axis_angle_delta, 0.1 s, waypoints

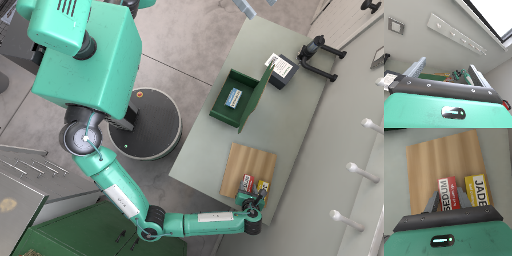R 698 -291 26, 4 58 -81, 100 -8 -1, 47. L 530 195 525, 79 -58 -19, -49 -78 39, 110. Base. Camera 433 -272 1046, -4 18 -98, 98 21 0

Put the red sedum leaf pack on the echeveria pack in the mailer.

right position: 0.0 0.0 0.1; rotation: -0.49 -0.66 -0.57 0.2; gripper: 4.4
left position: 0.0 0.1 0.0
base: 0.0 0.0 0.0
